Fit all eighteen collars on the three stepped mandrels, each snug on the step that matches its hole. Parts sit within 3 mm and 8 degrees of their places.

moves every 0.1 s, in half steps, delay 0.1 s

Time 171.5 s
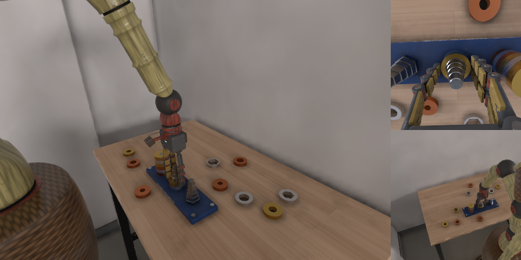C524 R477620417499600500444500583064e435459389

hold
R498496498
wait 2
R498476498500500500510
R500452498
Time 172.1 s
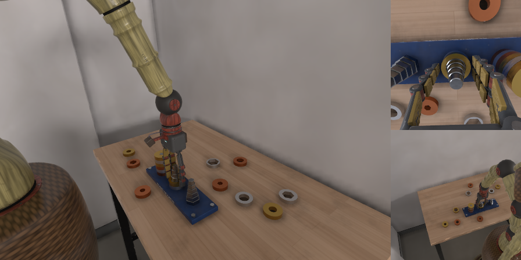C524 R477619417499600500444500583066e435458389

R508430497
R513422492
R534420487
R553426481
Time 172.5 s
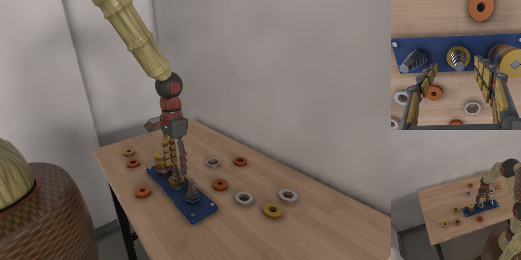C524 R480604415500600500444500583076e429451384

R574450474
R585478468500500500500
R590504466
R590520466
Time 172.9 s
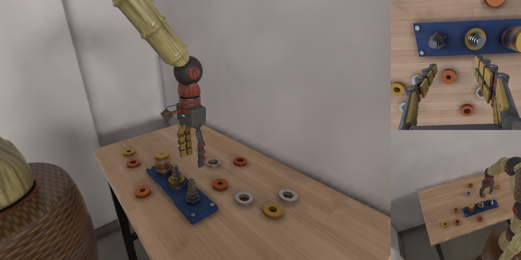C524 R497596410499600500444499583076e432449379

R583534467
R581540469
R577546471
R573552472
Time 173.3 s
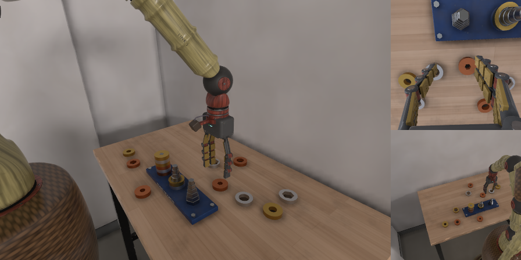C524 R516604403498600500444499583076e446458378

R566554473
R560550476
R545544482501500496500
R532536488
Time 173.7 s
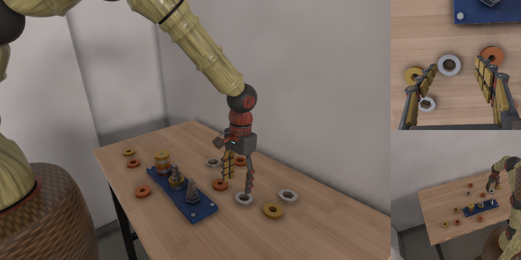C524 R531616398498600500444499583076e459470377

R517524494
R504512499
R500504500
hold
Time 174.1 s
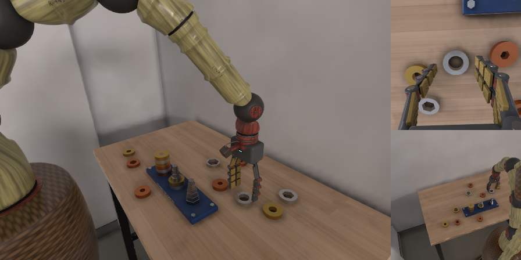C524 R534621397499600500444499583076e463476377

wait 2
R496496499
hold
R494494501
hold
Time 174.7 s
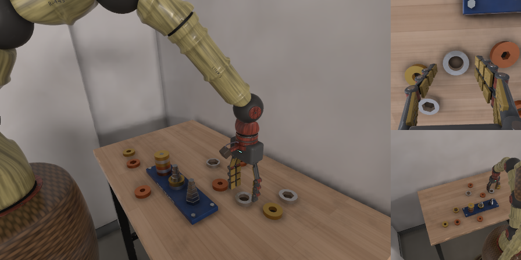C524 R534621397500600500444500583076e463476377

hold
hold
R498514500
R498530500500500500464
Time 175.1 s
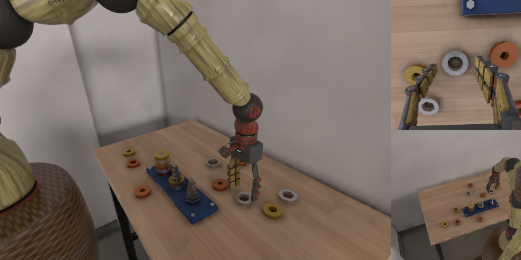C524 R534621397500600500444500583076e463476377

R496530499
R498516500
hold
R496498499
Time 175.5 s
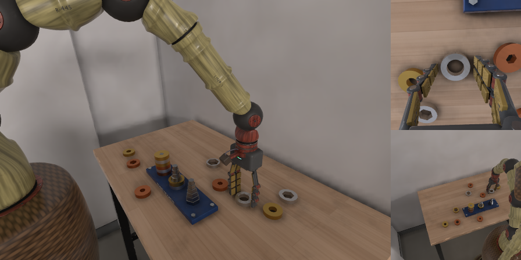C524 R534627397499600500444499583068e465480378

hold
hold
Re511498508
hold
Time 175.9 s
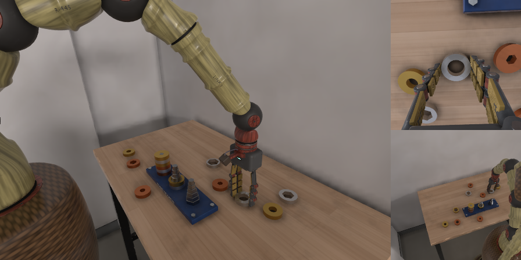C524 R534627397500600500444500583056e466480378

R490488501
R477470505
R460450512
R441440520
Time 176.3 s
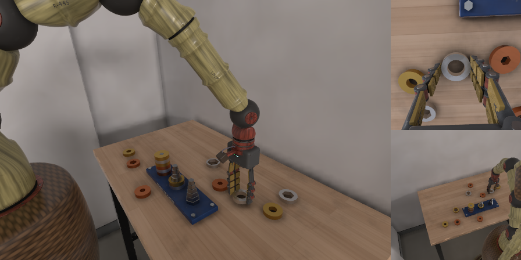C524 R531624398500600500444500583056e464477378

R424438526
R415438530
R411440532
R407442531
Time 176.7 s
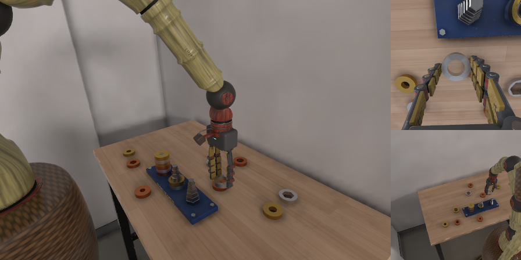C524 R515611404501600500444500583056e452463379

R402446533
R402448533
R404456533
R409464531
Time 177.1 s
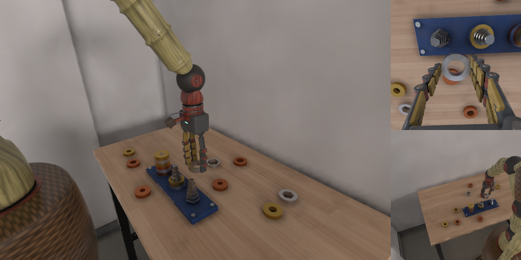C524 R494600410501600500444500583056e435451380

R419478529
R436492523
R456506514
R479510505
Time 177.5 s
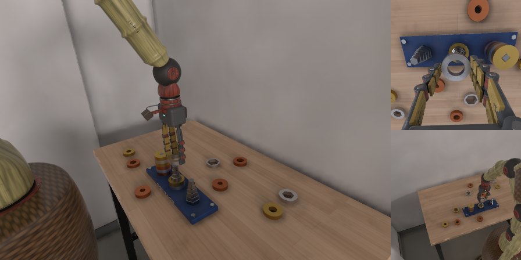C524 R478597416500600500444500583056e424445381

R494508501
hold
hold
hold
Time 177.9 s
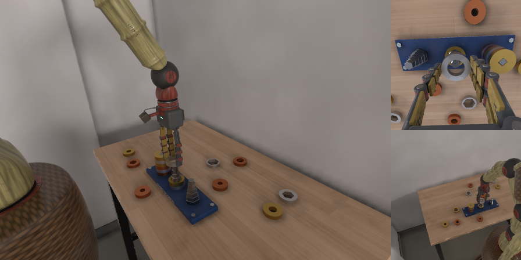C524 R477599417500600500444499583056e424446382

hold
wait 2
R500498498
R502498498
hold
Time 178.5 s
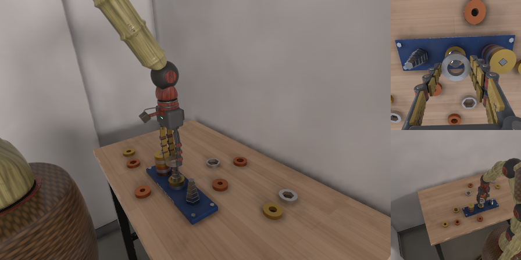C524 R477599417500600500444500583056e424446382

hold
hold
R496510497
R496526497
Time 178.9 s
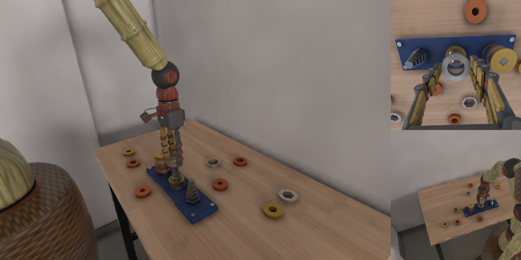C524 R477599417500600500444500583056e424446382

R496540499
R498546500
R498540498
R498528498
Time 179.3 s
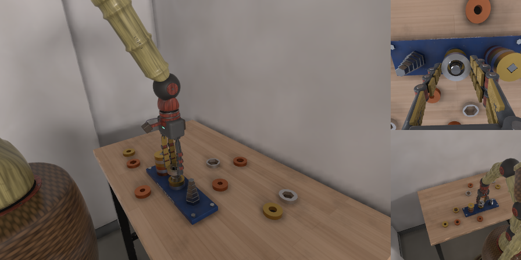C524 R477609417499600500444500583056e429451385

R498520498
R498516498
R498512500
R498510500
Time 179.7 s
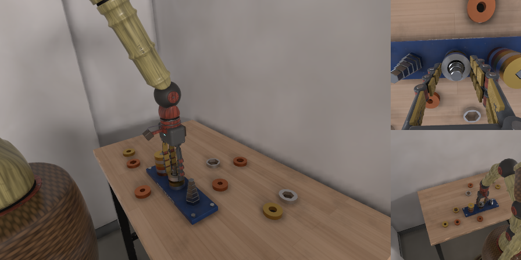C524 R477614416500600500444499583056e432454387

R498508500
R498504498
R498500498
hold
